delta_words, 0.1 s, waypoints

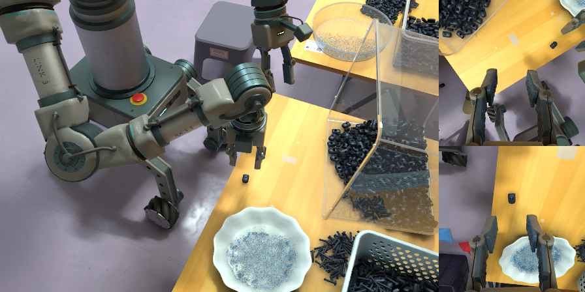R 33 747 506, 0 100 1, 98 0 -19, 40. L 109 665 653, 16 91 -39, -84 -8 -54, 40. Camera 841, -2 81 59, 100 3 0

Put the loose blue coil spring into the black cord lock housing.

done
